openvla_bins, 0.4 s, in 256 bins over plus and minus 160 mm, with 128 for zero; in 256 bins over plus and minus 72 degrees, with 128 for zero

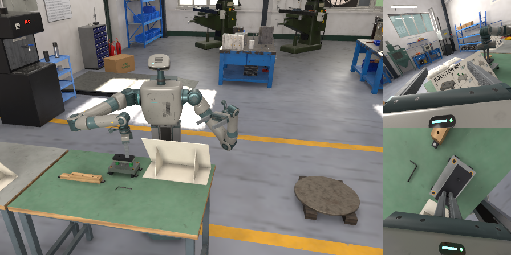R -415 181 1973, 1 90 43, -24 -42 88, 9. L 89 -16 1901, -72 37 -59, -68 -20 71, 128. Base. Camera 2002, -1 -90 -44

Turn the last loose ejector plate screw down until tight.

127 128 128 128 128 128 47 128 128 128 128 128 128 255 128 128 128
